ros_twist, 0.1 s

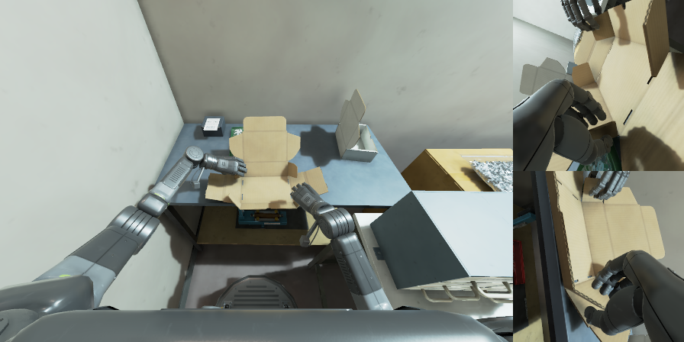R 423 -181 65, 51 -24 -83, 68 70 21, 26, tips 15 28 124, 21 69 125, 4 68 125, -12 67 122, -27 70 109. L 565 84 50, 40 -33 -86, 24 94 -24, 22, tips 15 -28 124, 21 -65 125, 4 -66 125, -13 -65 121, -28 -68 110. Base. Head 0 50. Camera 69 0 664, 64 0 -77, 0 -100 0

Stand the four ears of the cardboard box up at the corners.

right_twist: {linear: {x: 0.000, y: 0.000, z: 0.000}, angular: {x: 0.00, y: 0.00, z: 0.00}}
right_gripper: {position: 0.020}
right_thumb: {thumb_x: -0.002, thumb_y: -0.072, thumb_z: 0.015}
right_index: {index_x: 0.000, index_y: 0.025, index_z: 0.004}
right_middle: {middle_x: 0.000, middle_y: 0.000, middle_z: 0.000}
right_ring: {ring_x: 0.000, ring_y: -0.019, ring_z: 0.000}
right_little: {little_x: 0.000, little_y: -0.015, little_z: 0.000}
left_twist: {linear: {x: 0.000, y: 0.000, z: 0.000}, angular: {x: 0.00, y: 0.00, z: 0.00}}
left_gripper: {position: 0.019}
left_thumb: {thumb_x: -0.001, thumb_y: 0.081, thumb_z: 0.012}
left_index: {index_x: 0.000, index_y: -0.013, index_z: 0.010}
left_middle: {middle_x: 0.000, middle_y: 0.010, middle_z: 0.000}
left_ring: {ring_x: 0.000, ring_y: 0.019, ring_z: 0.000}
left_little: {little_x: 0.000, little_y: 0.028, little_z: 0.000}
cmd_vel: {linear: {x: 0.000, y: 0.000}, angular: {z: 0.00}}
head: {pan: 0.00, tilt: 0.00}
